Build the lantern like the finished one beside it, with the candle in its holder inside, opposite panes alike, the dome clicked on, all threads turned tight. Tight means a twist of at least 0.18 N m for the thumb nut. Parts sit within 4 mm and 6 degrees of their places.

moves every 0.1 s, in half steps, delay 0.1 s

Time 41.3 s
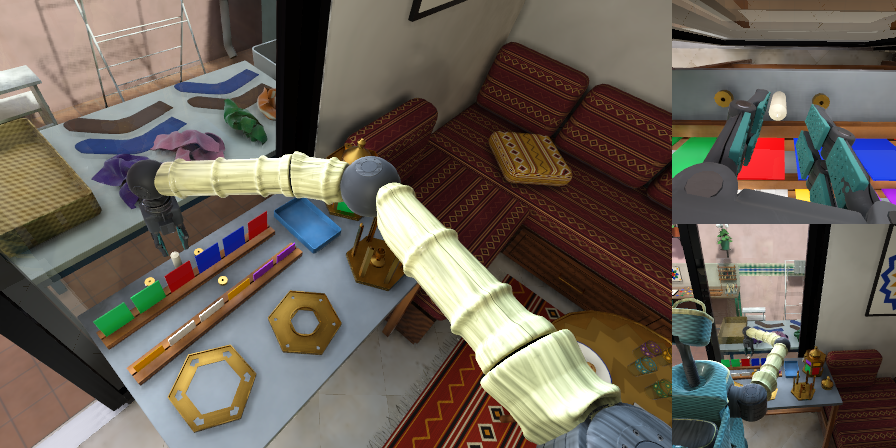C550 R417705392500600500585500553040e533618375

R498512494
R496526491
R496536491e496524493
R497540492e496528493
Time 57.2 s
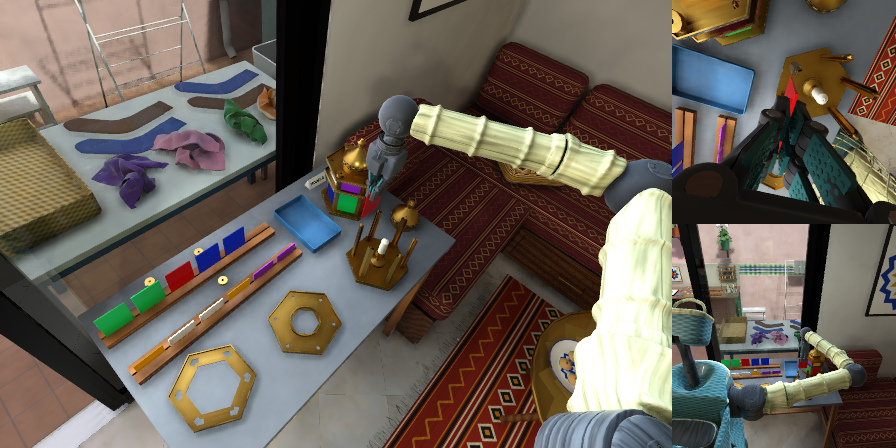C550 R549665420500600500573500432002e659600372

hold
R502502499
hold
R499498498
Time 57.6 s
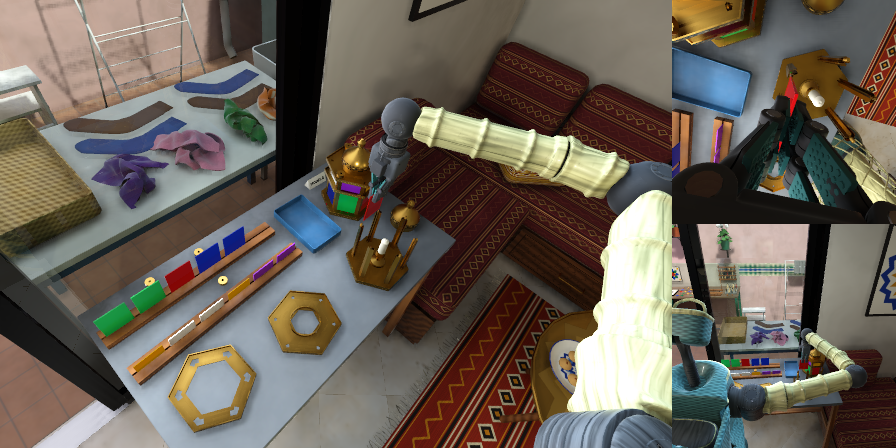C550 R550666420500600500573500432002e660600372

hold
hold
R496500498
R498504497
R498508497
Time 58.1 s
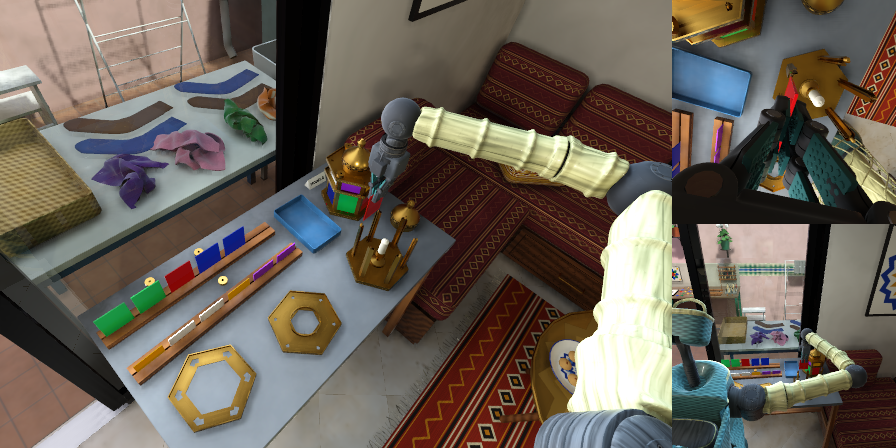C550 R549666420500600500573500432002e660600372

R501510497
R502510499
R502508499
R499508498
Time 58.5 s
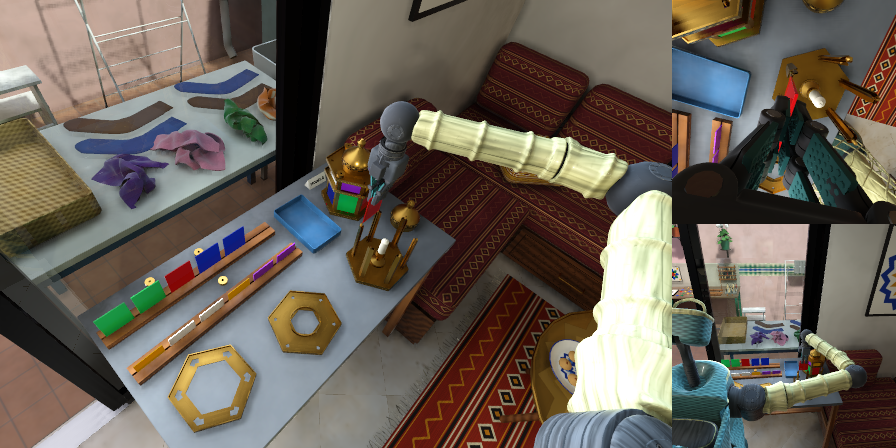C550 R550669420500600500573500432002e660601372

R499508498
R499508498
R499508498
R499508498
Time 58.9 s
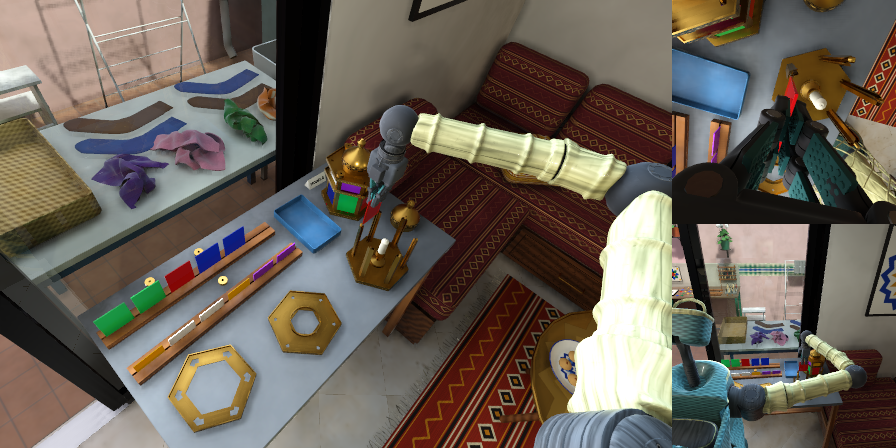C550 R550671420500600500573500432002e659601372

R499508498
hold
R499500498
hold
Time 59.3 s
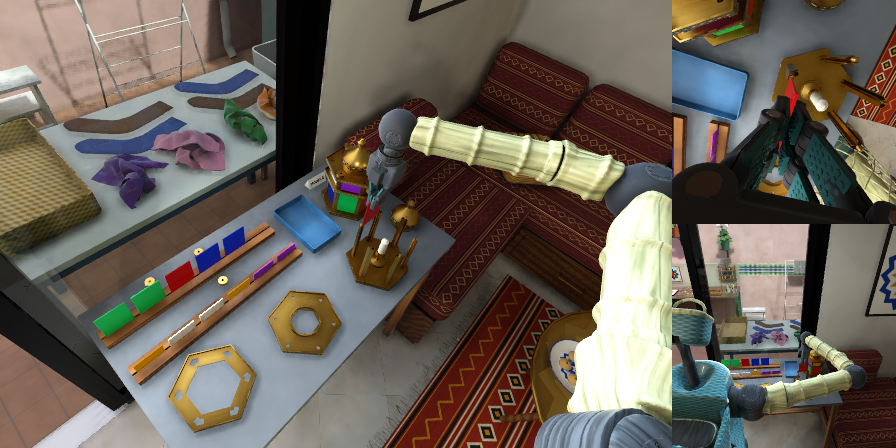C550 R550672420500600500573500432002e659601372

hold
R499518498
R499540498
R500560500e493516504
R500572500e492520506
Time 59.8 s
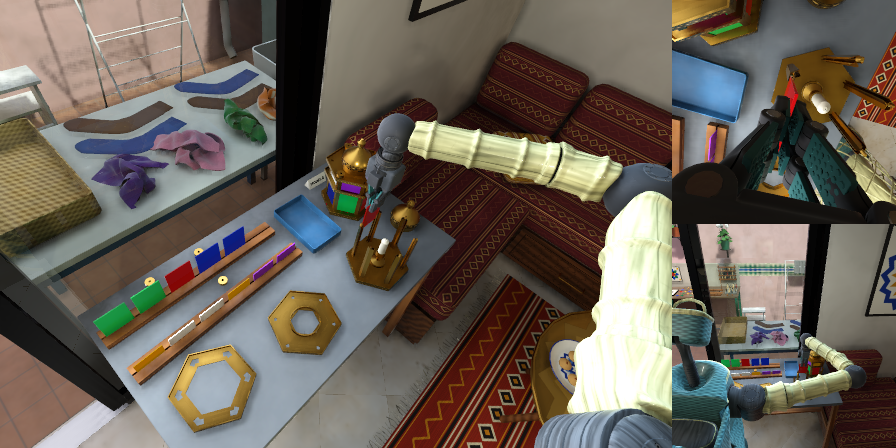C550 R549678420500600500573500432002e658603373

R499576498e492520506
R499574498
R499568498
R499556498
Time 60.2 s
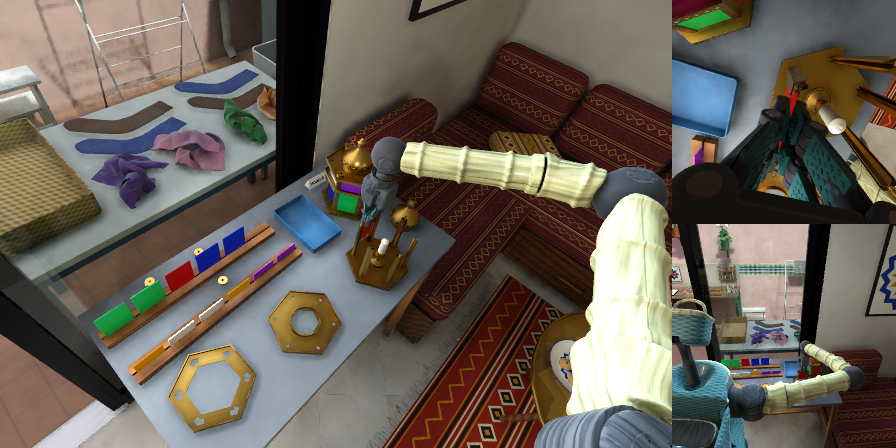C550 R549696420500600500573500432002e656607374

R499540498
R501524497
R499518498
R499516498
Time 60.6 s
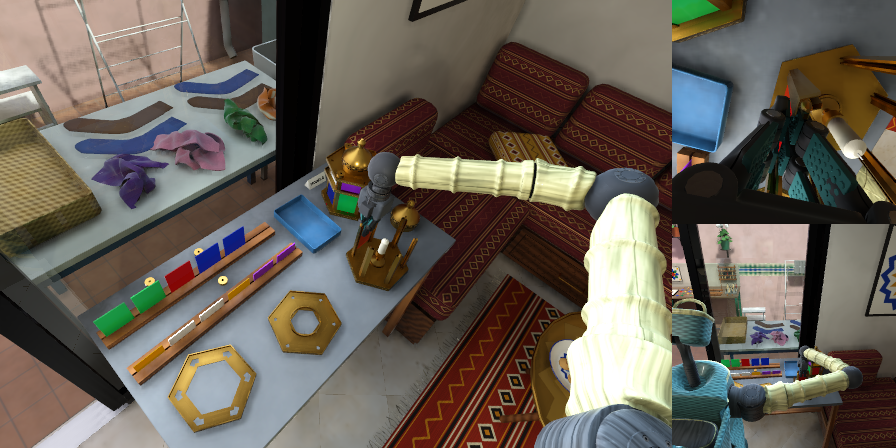C550 R550704420500600500573500432002e654608375

R499510498
hold
hold
R499498498500500500514
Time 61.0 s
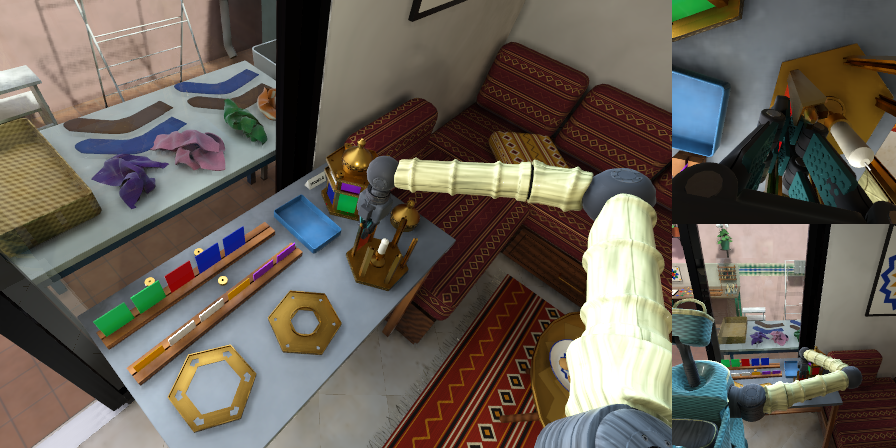C550 R549706420500600500573500432002e654608375

hold
hold
hold
hold
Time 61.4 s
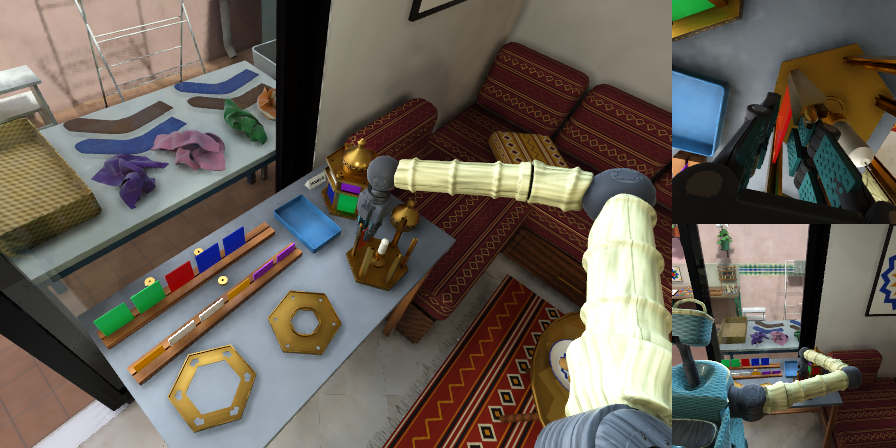C550 R549706420500600500573500432020e654608375

hold
R499476498
R499452498e510494493
R501430497e516490492
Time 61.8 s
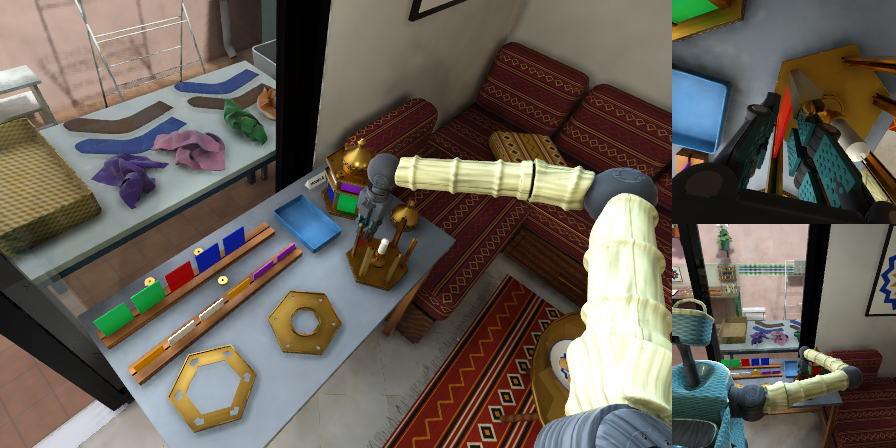C550 R549701420500600500573500432020e655607375

R501420497e515484490
R497416499e510480493
R494424499e505482497
R489436498e500488500
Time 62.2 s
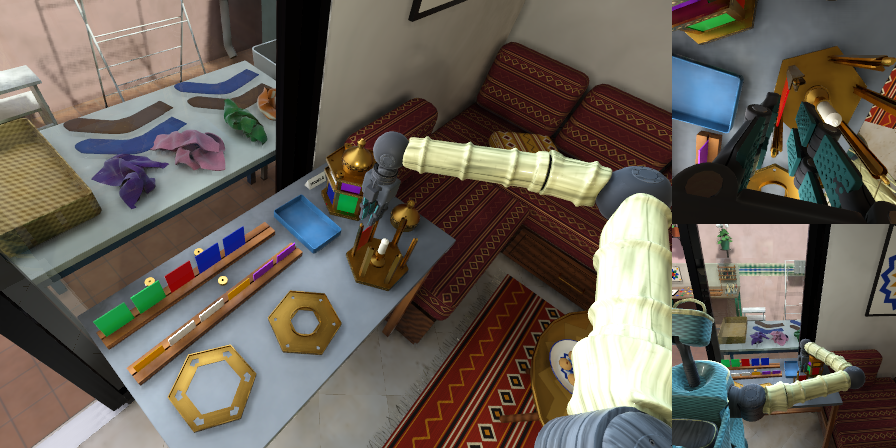C550 R549683420500600500573501432020e658604373

R479450497
R466468496
R452478494500500500503
R438490491
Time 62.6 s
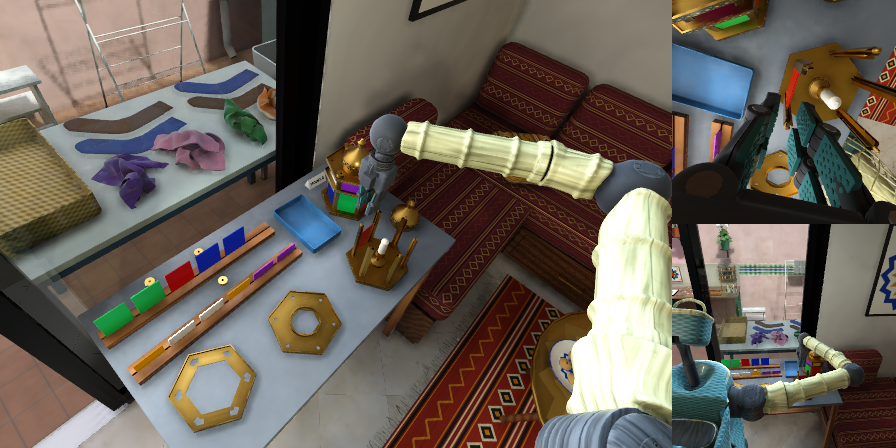C550 R542675419500600500573500432020e653601375

R425502488
R412512487e426498533
R402518486e417506534
R398520484e409504532
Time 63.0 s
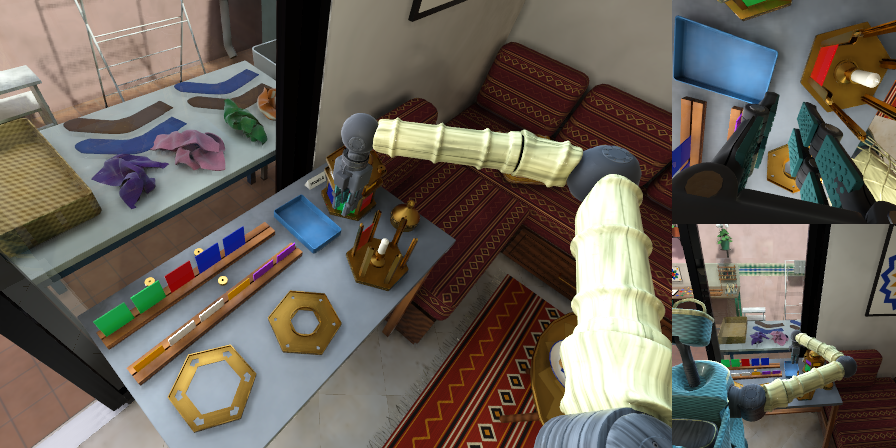C550 R523677416500600500573500432023e637601382

R398524484e406504529
R398524484500500500503e404510526
R396524485e404506521
R395528484e403506517
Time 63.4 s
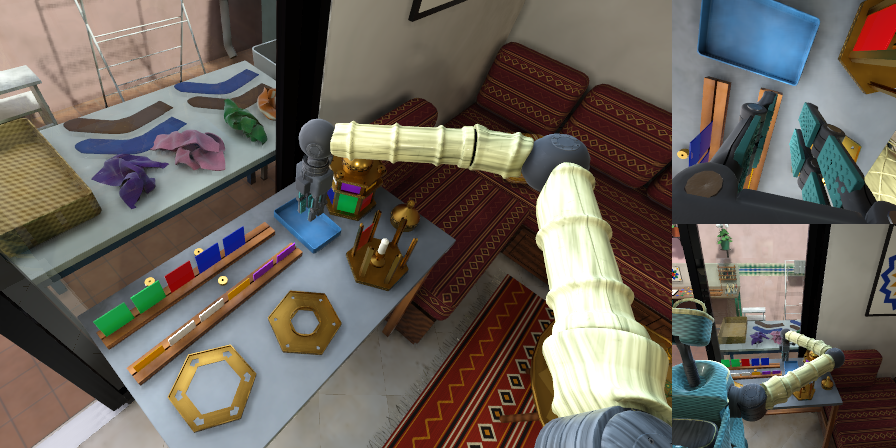C550 R500683413500600499573499432026e616602388

R395526484501498502500e402510513
R396524485e400514509
R398526484e404518504
R405524487501500502503e406512500
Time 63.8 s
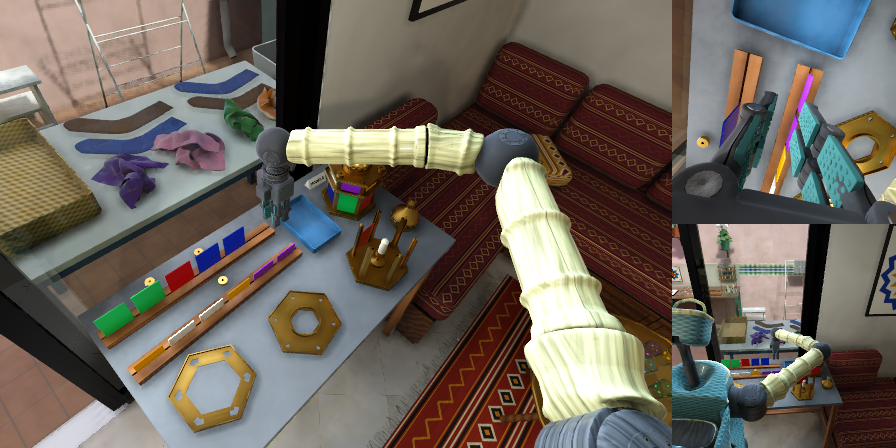C550 R477689410500600499574499433026e593604390

R412526487e412516499
R421518490e423516494
R436516490e433512494
R449512493e449508493
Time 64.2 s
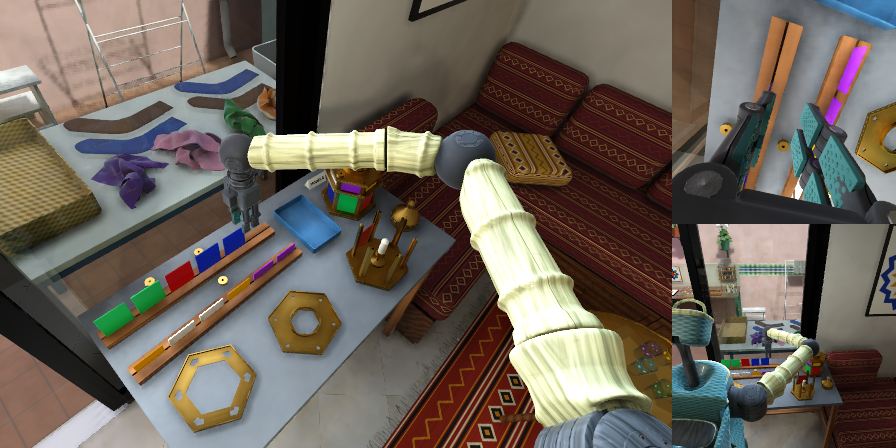C550 R460694408500600499574499433029e575608389

R461512492e462512494
R475516495e478512496
R488524496e486514497
R496514501
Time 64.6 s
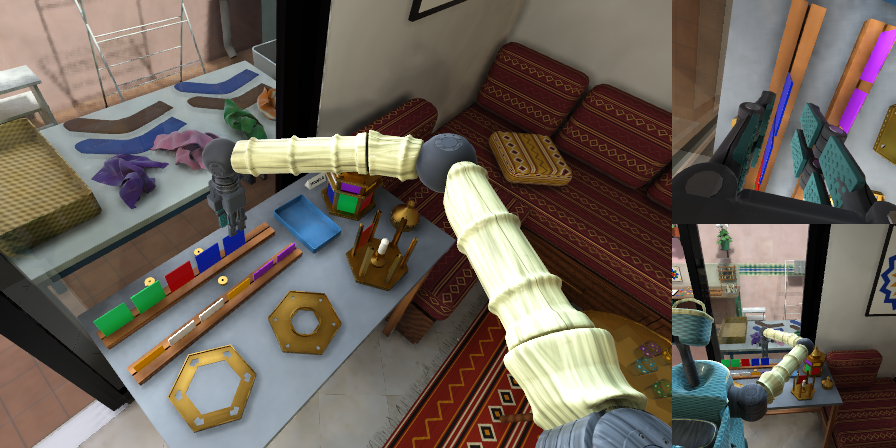C550 R454697406500600499574500433029e569610388

hold
R502500499
hold
R502502499
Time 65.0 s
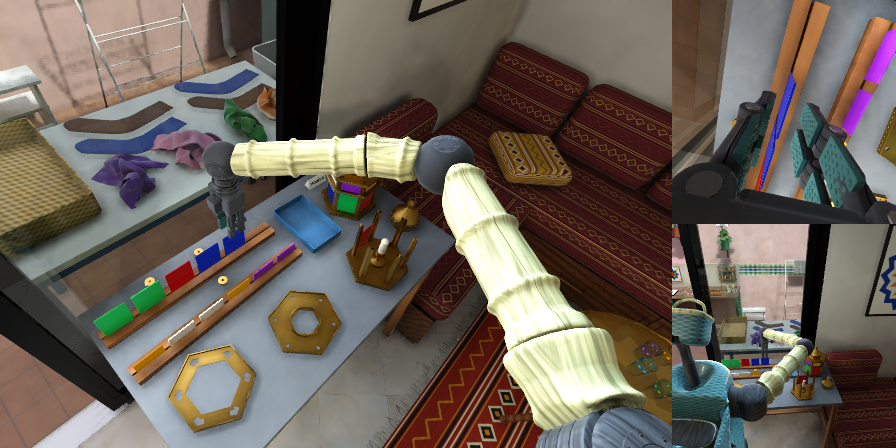C550 R453698407500600500574500433029e569611388

R502512499
R502524499
R500532500
R500534500
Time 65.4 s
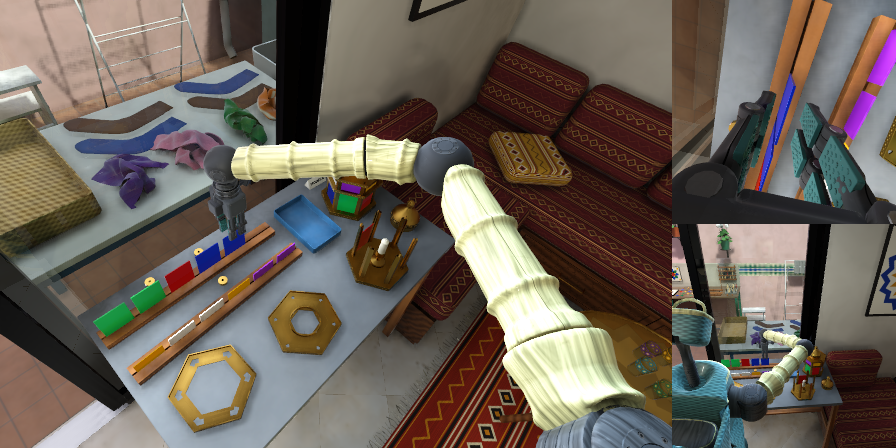C550 R454703407500600500574500433029e568612388

R501530497e499522498
R501522497
R502514499
R500504500
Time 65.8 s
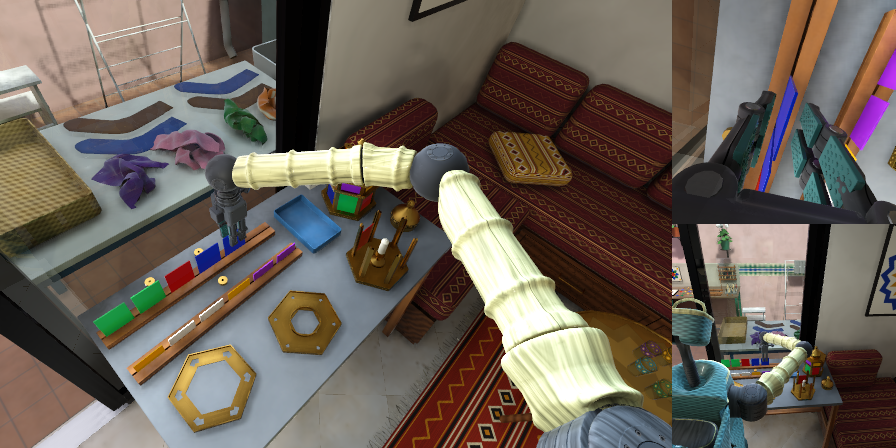C550 R454708407500600500574500433029e568616387

hold
R499498498500500500471
hold
hold
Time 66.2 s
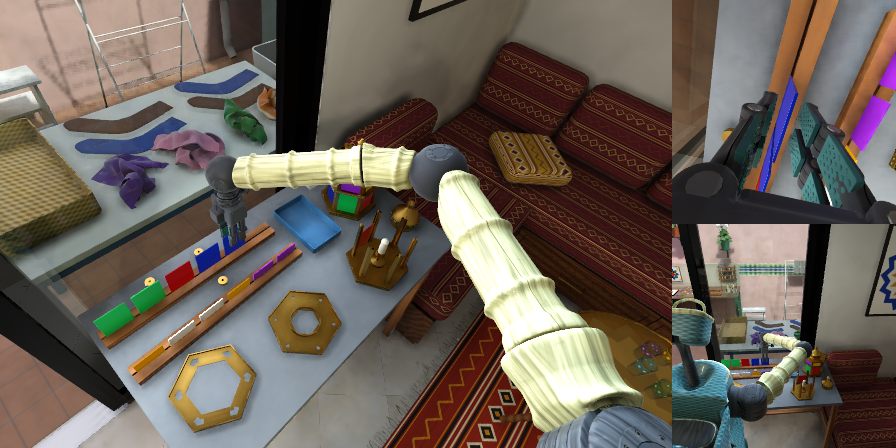C550 R454708406500600500574500433006e568616387

hold
hold
hold
R500478500
R500454500
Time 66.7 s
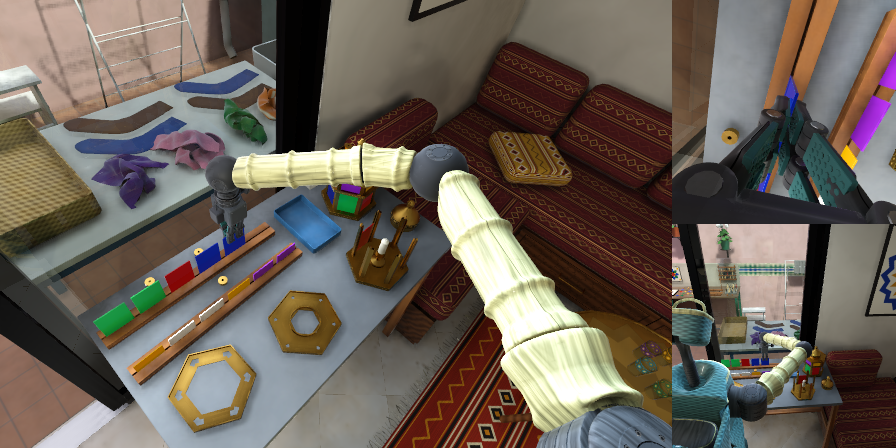C550 R454708406500600499574500433002e568615388

R500430500e509466503
R501420497e512464504
R503424498500498500500e512464504
R509434499500496500500e517470503
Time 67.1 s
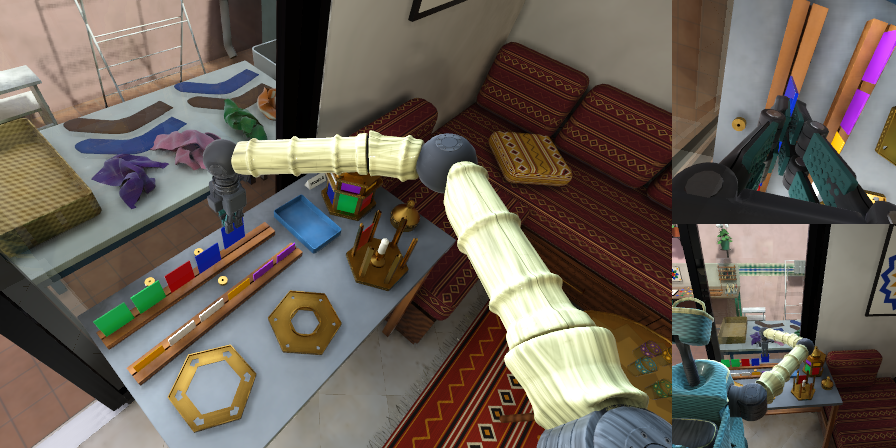C550 R454693407499600500574500433002e571607388

R521444498499494498500e527476504
R534454497499490498500
R548466497500484500500
R561474498500480500500
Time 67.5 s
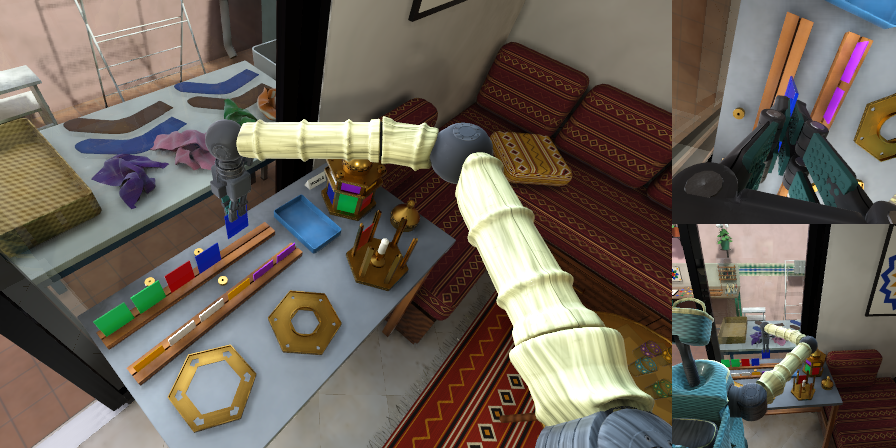C550 R460681406500600500578500438002e579601389

R574478496499476498500e575494505
R583480495499472498500
R593482495499468498500
R603478496499466498500e602488494
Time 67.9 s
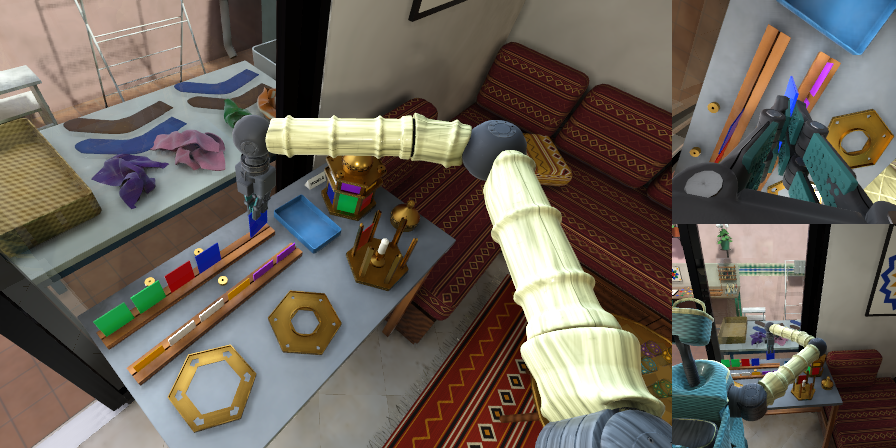C550 R477676406500600500589501455002e598599390

R606478496499466498500e609498490
R605478495499466498500
R603476496499466498500
R603478496499466498500
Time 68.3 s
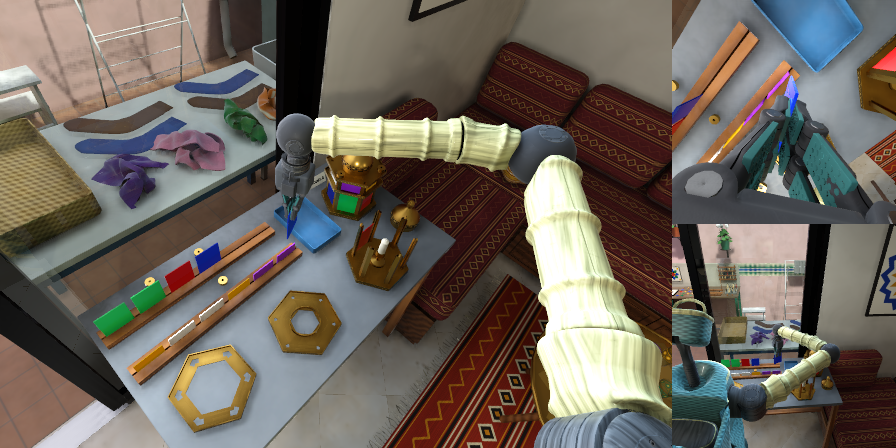C550 R500672405500600500598500479002e621598387

R602478494499466498500e602506472
R602478494499468498500
R599480496499468498500
R593482495499470498500
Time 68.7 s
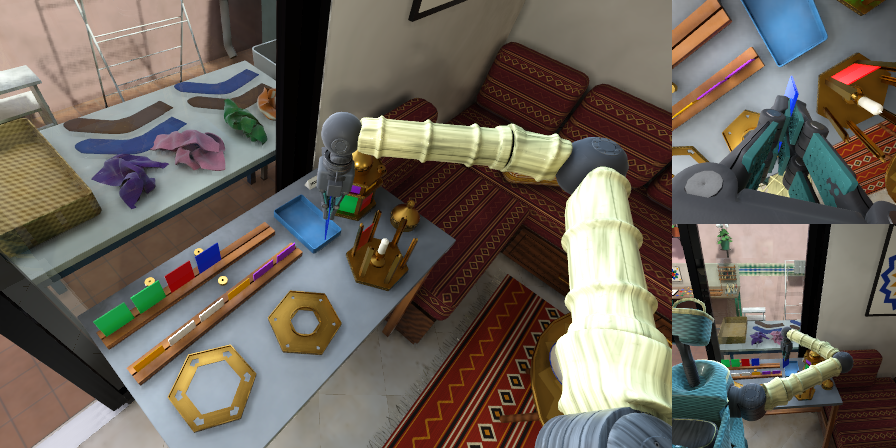C550 R523667404500600500600500505002e644598380

R580486494499474498500
R567490496500478500500
R554494498500482500500
R542498498499486498500
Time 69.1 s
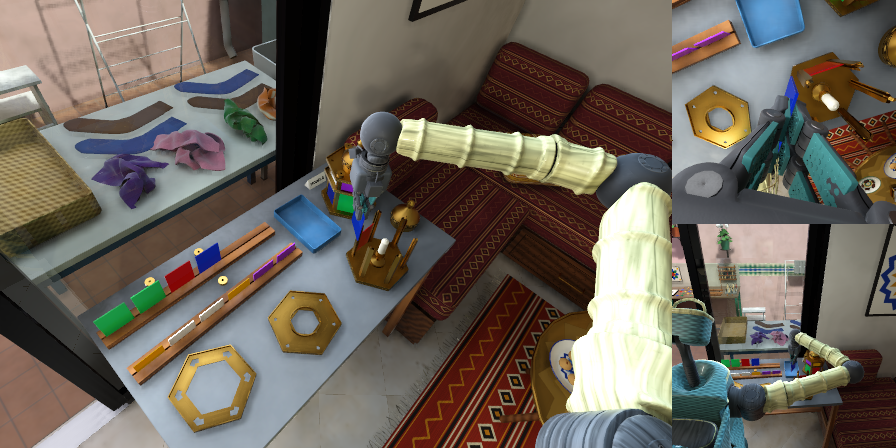C550 R539665403499600500598500522002e656599374

R526504499499490498500
R513508498
hold
hold
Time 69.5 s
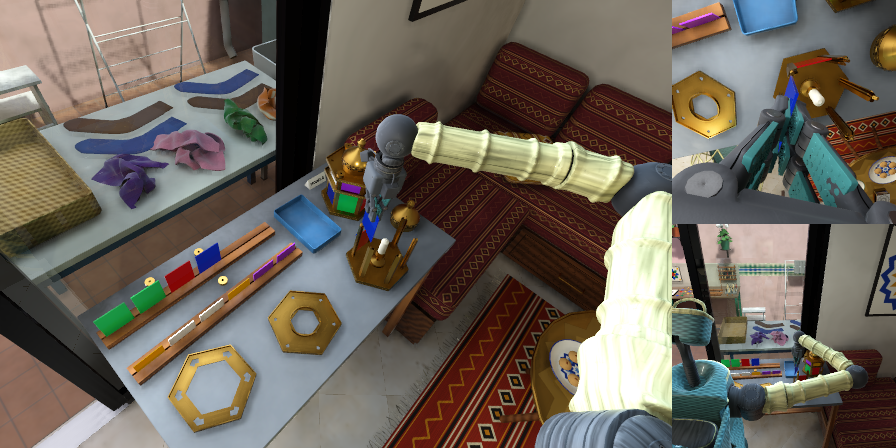C550 R546666403500600500596500529002e661600371

R500500500
hold
hold
R499498498
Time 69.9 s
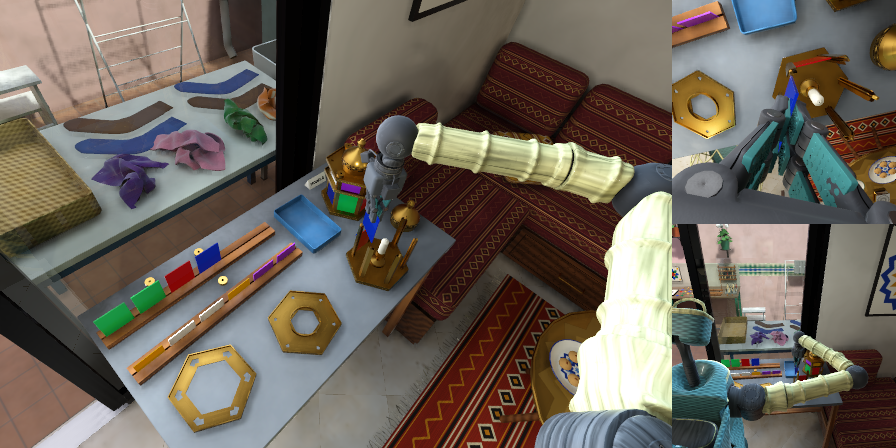C550 R546666403500600500596500529002e661600371

R496500498
R498504497
R498508497
R501510497e500510500
R502508499
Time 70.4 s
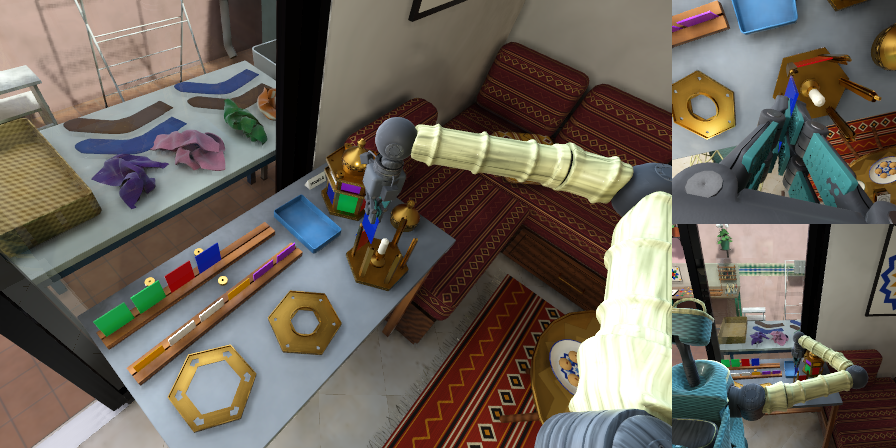C550 R545667403500600500596500529002e661600371

R500508500
R499508498
R499510498
R499508498
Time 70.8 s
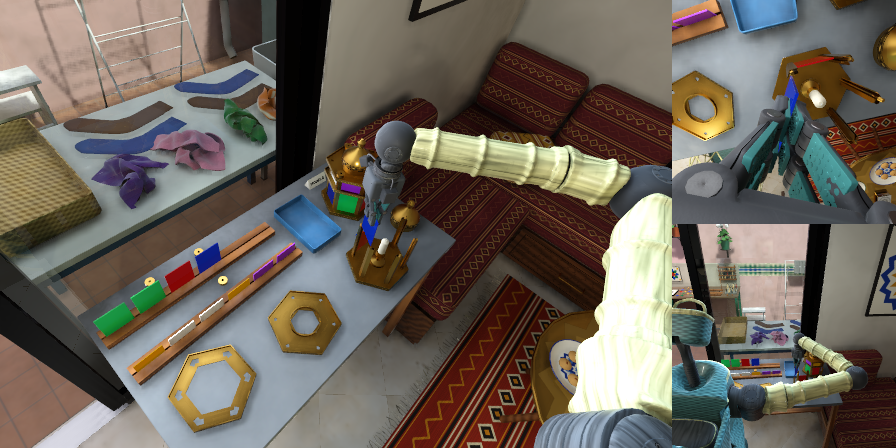C550 R546670403500600500596500529002e661601371

R499508498
R499508498
R499508498
R499506498
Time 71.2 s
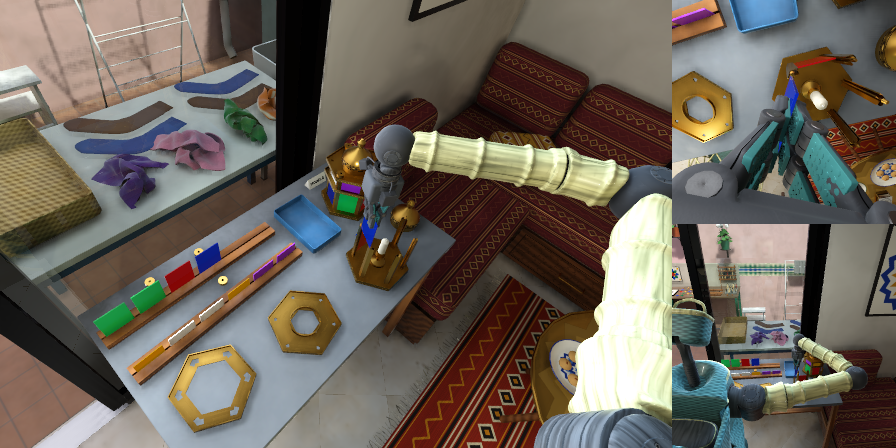C550 R546672403500600500596500529002e661602371

hold
hold
hold
R499518498
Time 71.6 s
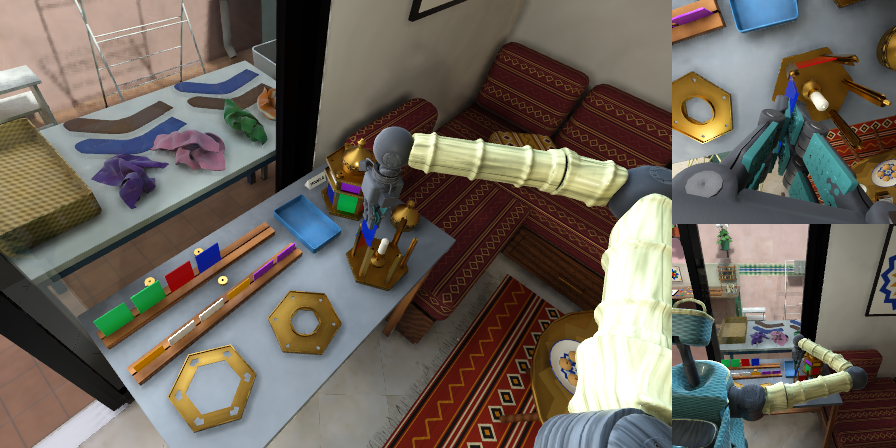C550 R546672403500600500596500529002e661602371

R499540498
R500560500
R500570500
R499576498
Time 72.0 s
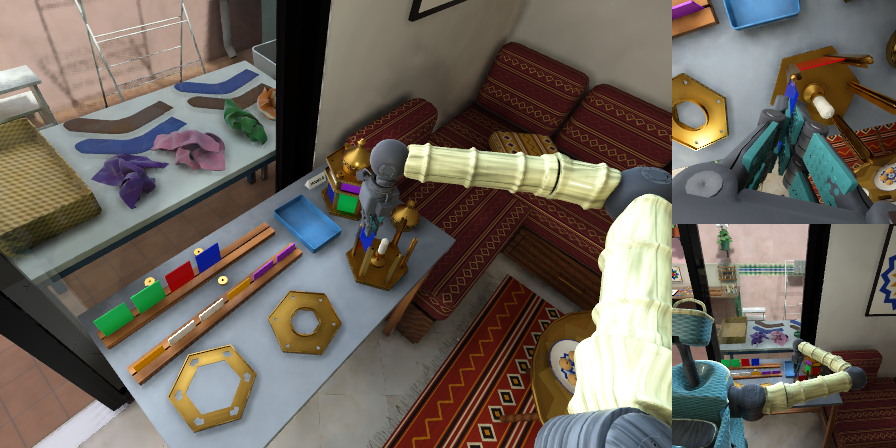C550 R546685403500600499596500529002e660604372

R499576498e488520508
R499568498
R501556497
R499538498
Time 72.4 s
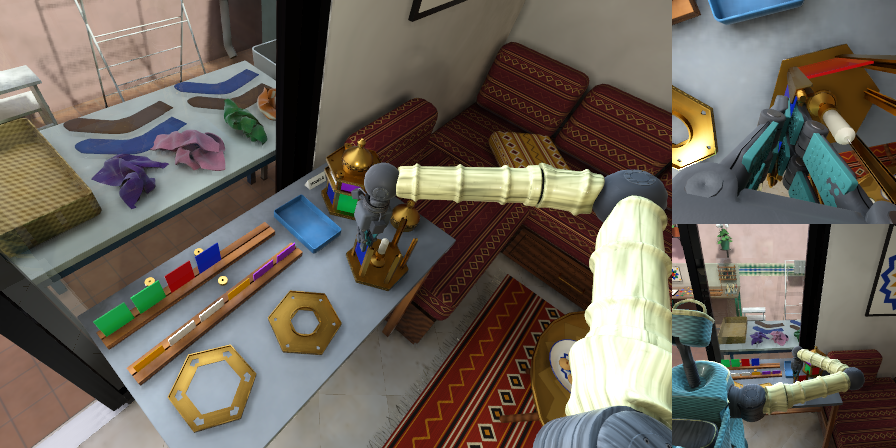C550 R546700403500600500596500529002e657607374

R499526498
R499518498
R499516498
hold
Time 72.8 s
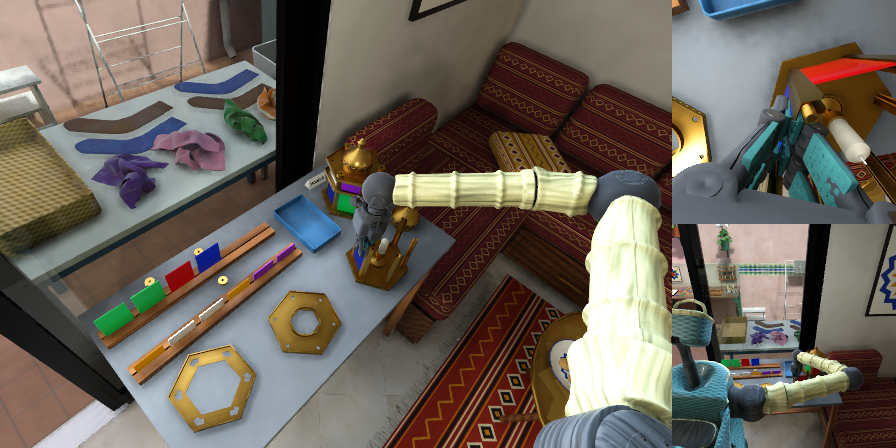C550 R546706403500600500596500529002e656608374

R500502500
hold
hold
R499498498500500500514
hold
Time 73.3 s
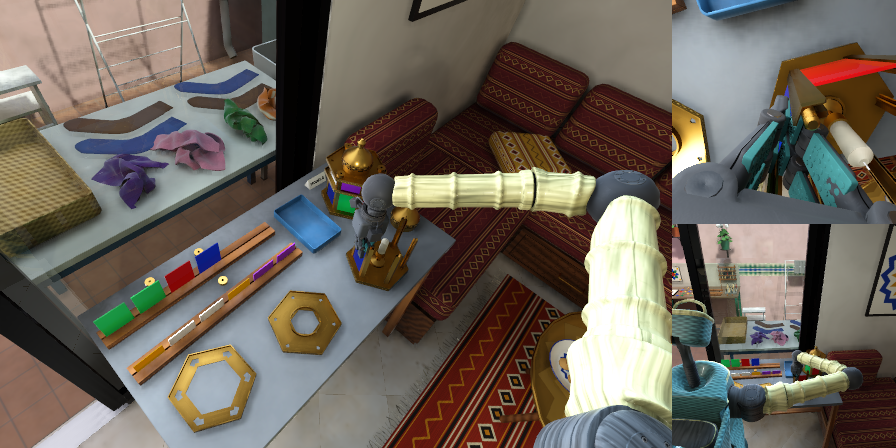C550 R546706403500600500596500529002e656608374

hold
hold
hold
hold
